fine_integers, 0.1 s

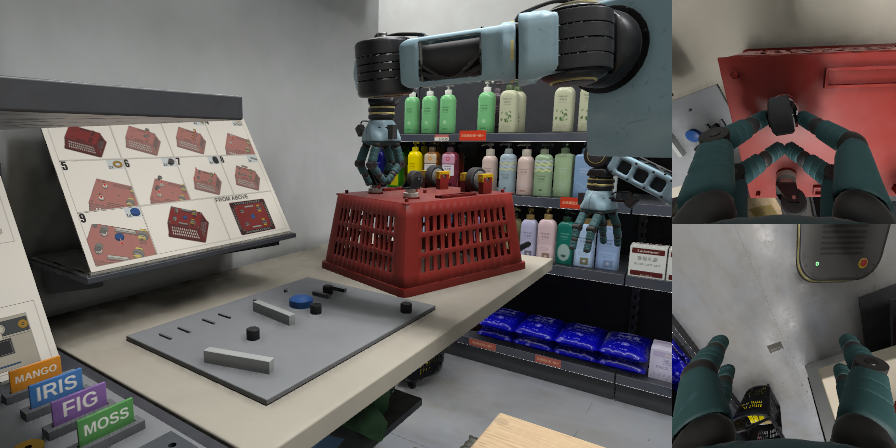R 334 -302 46, 0 0 -100, 0 100 0, 112, tips 19 -66 131, 19 66 131, -19 66 131, -19 -66 131. L 549 209 213, 0 0 -100, 2 -100 0, 23, tips 18 20 130, 19 -20 130, -19 -6 126, -19 7 126. Base. Camera -363 887 303, 84 -51 -17, -52 -85 0
33399,-30159,4631,-1,-31391,-7,11170,1857,-6584,13116,1857,6569,13122,-1857,6569,13122,-1857,-6568,13122,54903,20920,21288,-31378,-259,39,2333,1842,1966,13008,1857,-1987,13037,-1857,-597,12573,-1857,746,12607,0,0,0

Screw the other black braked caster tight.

33376,-30165,4635,0,-31397,-16,11170,1857,-6583,13117,1857,6567,13123,-1857,6567,13123,-1857,-6567,13123,55032,20198,21337,-30828,-6117,-54,3665,1842,2966,13008,1857,-2986,13037,-1857,-2097,12773,-1857,2146,12807,13,11,3
